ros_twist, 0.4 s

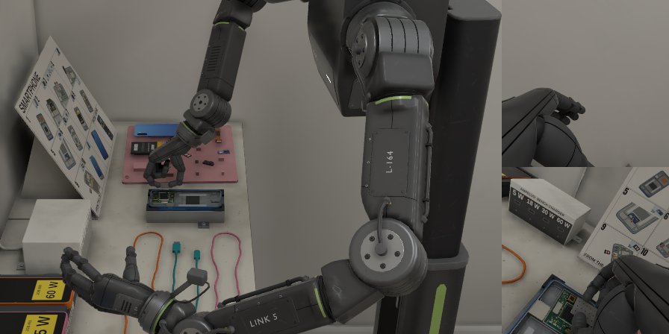R 397 -253 56, 5 24 -97, 100 -8 3, 8, tips 14 23 91, 15 51 93, 5 36 58, -9 35 51, -18 33 47. L 511 270 249, 30 -94 17, -91 -34 -23, 81, tips 13 10 103, 18 -89 104, 3 -89 105, -11 -90 102, -24 -88 86. Base. Camera 450 1328 971, -13 -87 -48, -99 14 3

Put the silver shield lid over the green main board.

right_twist: {linear: {x: 0.002, y: 0.004, z: -0.023}, angular: {x: 0.00, y: 0.01, z: -0.01}}
right_gripper: {position: 0.005}
right_thumb: {thumb_x: 0.000, thumb_y: 0.000, thumb_z: 0.000}
right_index: {index_x: 0.000, index_y: 0.000, index_z: 0.000}
right_middle: {middle_x: 0.000, middle_y: 0.000, middle_z: 0.000}
right_ring: {ring_x: 0.000, ring_y: 0.000, ring_z: 0.000}
right_little: {little_x: 0.000, little_y: 0.000, little_z: 0.000}
left_twist: {linear: {x: 0.000, y: 0.000, z: 0.000}, angular: {x: 0.00, y: 0.00, z: 0.00}}
left_gripper: {position: 0.081}
left_thumb: {thumb_x: 0.000, thumb_y: 0.000, thumb_z: 0.000}
left_index: {index_x: 0.000, index_y: 0.000, index_z: 0.000}
left_middle: {middle_x: 0.000, middle_y: 0.000, middle_z: 0.000}
left_ring: {ring_x: 0.000, ring_y: 0.000, ring_z: 0.000}
left_little: {little_x: 0.000, little_y: 0.000, little_z: 0.000}
cmd_vel: {linear: {x: 0.000, y: 0.000}, angular: {z: 0.000}}
